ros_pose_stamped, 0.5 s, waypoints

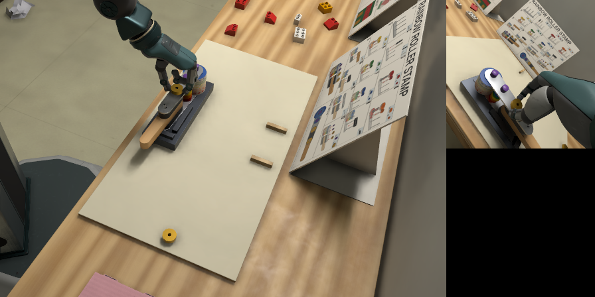R 417 -121 106, 0 0 -100, 93 -36 0, 14, tips 16 26 125, 15 66 125, 7 44 70. Base. Camera 289 -805 763, 22 59 -78, 97 -24 10
pose: {position: {x: 0.4168, y: -0.1214, z: 0.1060}, orientation: {x: -0.824, y: -0.566, z: 0.001, w: 0.002}}
gripper: {position: 0.0139}
thumb: {thumb_x: 0.0156, thumb_y: 0.0263, thumb_z: 0.1248}
index: {index_x: 0.0151, index_y: 0.0661, index_z: 0.1251}
middle: {middle_x: 0.0065, middle_y: 0.0443, middle_z: 0.0700}
base: {forward: 0.0000, left: 0.0000, turn_left: 0.000}

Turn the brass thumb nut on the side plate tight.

pose: {position: {x: 0.4170, y: -0.1214, z: 0.1062}, orientation: {x: -0.824, y: -0.566, z: 0.001, w: 0.002}}
gripper: {position: 0.0063}
thumb: {thumb_x: -0.0023, thumb_y: 0.0325, thumb_z: 0.1248}
index: {index_x: 0.0321, index_y: 0.0604, index_z: 0.1252}
middle: {middle_x: 0.0065, middle_y: 0.0443, middle_z: 0.0692}
base: {forward: 0.0002, left: 0.0000, turn_left: 0.000}
